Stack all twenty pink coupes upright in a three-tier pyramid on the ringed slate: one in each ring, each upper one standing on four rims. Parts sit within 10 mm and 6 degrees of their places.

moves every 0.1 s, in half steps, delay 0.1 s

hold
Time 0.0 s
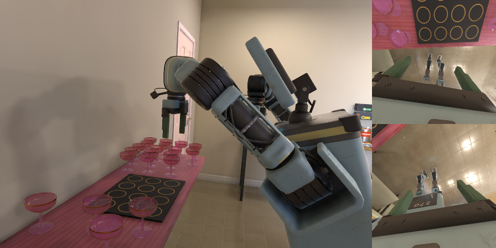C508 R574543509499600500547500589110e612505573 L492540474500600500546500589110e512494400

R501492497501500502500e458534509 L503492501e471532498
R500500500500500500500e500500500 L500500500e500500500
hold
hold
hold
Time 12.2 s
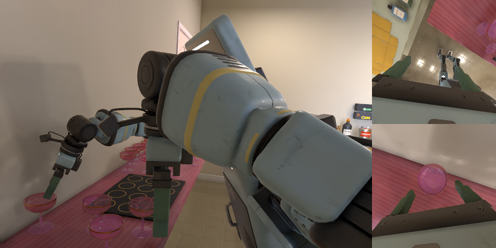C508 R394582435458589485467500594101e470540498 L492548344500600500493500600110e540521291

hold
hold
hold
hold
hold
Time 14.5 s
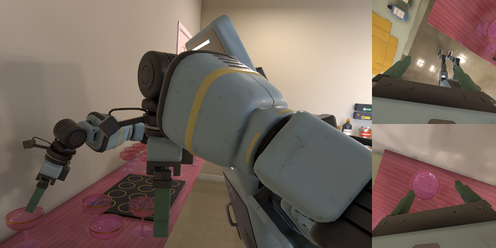C508 R395582416457589485466500594101e469539481 L493548344500600500492500600110e543521291

B498491544
B498491545
B498493534
B499497516
hold
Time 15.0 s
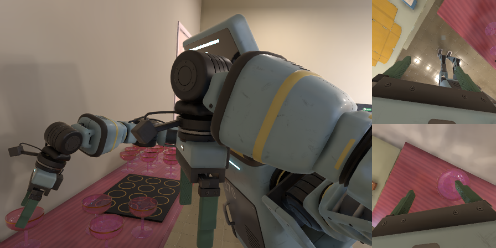C508 R399581397460589479453500588101e464539471 L507548339499600500478500598110e562521293

hold
hold
hold
hold
hold
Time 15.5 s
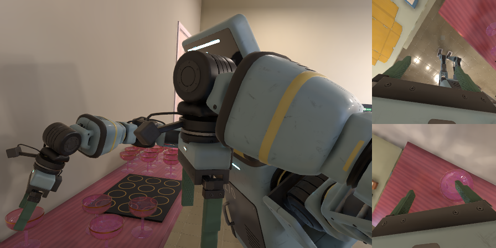C508 R399582397460589479453500588101e464539471 L506548339500600500478500598110e561521292

hold
R496500512500498500500
R493500528500494500500
R487500552500492500500
R483498566500492500500
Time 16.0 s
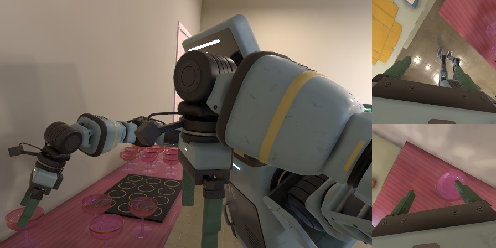C508 R398581403460589477450500587101e462540478 L506548339500600500478500598110e562521292

R486498554499494498500
R491500535499496498500
R495502517
hold
R500500500
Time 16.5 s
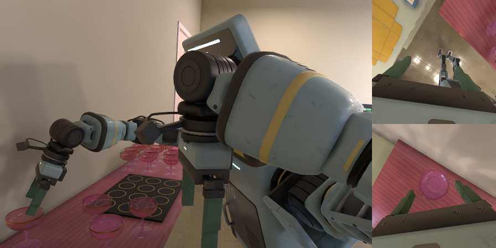C508 R395581411462589476447500585101e461541486 L506548339500600500478500598110e562521292

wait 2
R494514496
R488530490
R485536488
R486532490
R491524493
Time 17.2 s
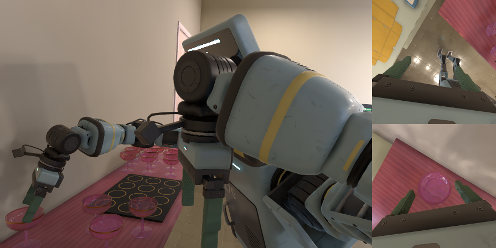C508 R393587410462589476447500585101e461545482 L506548339500600500478500598110e561521292

R494514496500500500481
R496506499
R499504498
Re500494500
hold
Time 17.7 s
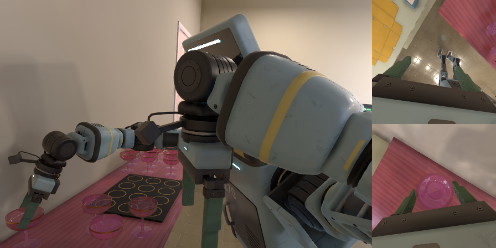C508 R391590409462589476447500585087e461545481 L506548339499600500478500598110e561521292

R499504498500500500494
hold
R500502500
R500492500
R501476504
R510456516
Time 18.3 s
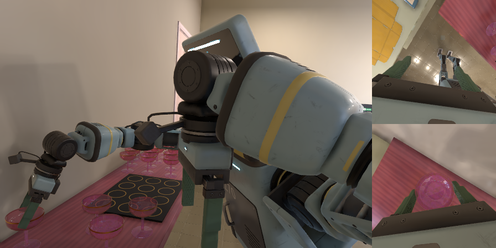C508 R391589409462589476447500585087e461544481 L506548339500600500478500598110e561522292

R518446532
R531450557
R542462574
R548476585e509480607
R552486592
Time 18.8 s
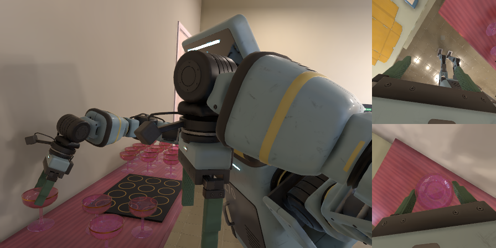C508 R400577423461589476447500585087e462538503 L506548339500600500478500598110e561521292

R553492594
R551496594
R547498596
R547504596e540504594
R547512596e549506593
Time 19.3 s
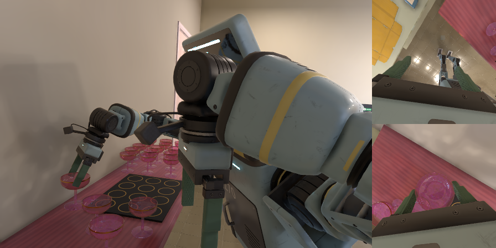C508 R414575448461589476447500585087e471538532 L506548339500600500478500598110e561521292

R547514594e553512587
R542514587e554514578
R535518574e552514566
R525512552
R516506532
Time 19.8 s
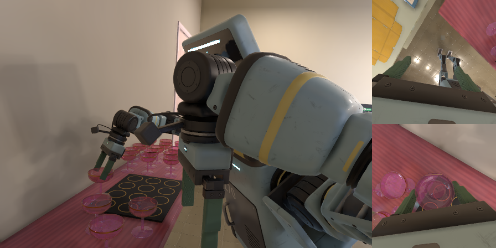C508 R425579471461589476447500585087e484541551 L506548339499600500478500598110e562521292

R507506514
hold
hold
hold
hold
R500510500
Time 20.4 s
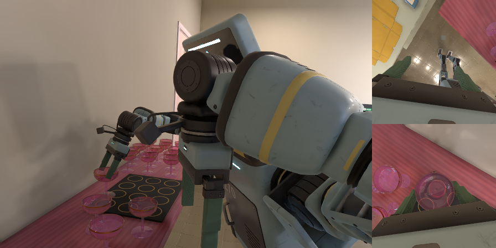C508 R427580474462589476447500585087e486542553 L506548339500600500478500598110e562521292

R497520499
R497526499
R497526499
R500524500
R500518500
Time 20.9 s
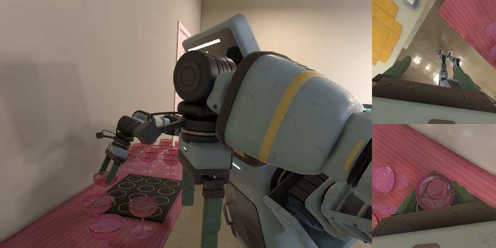C508 R426586474462589476447500585087e486544553 L506548339500600500478500598110e562521292

R500510500
R500506500
hold
hold
R500502500500500500514
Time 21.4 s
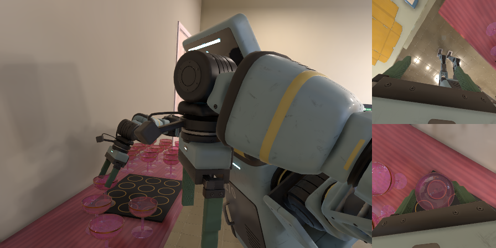C508 R426588474461589476447500585087e486545553 L506548339500600500478500598110e562521292

hold
hold
hold
R501496502
R504488505
R511474507
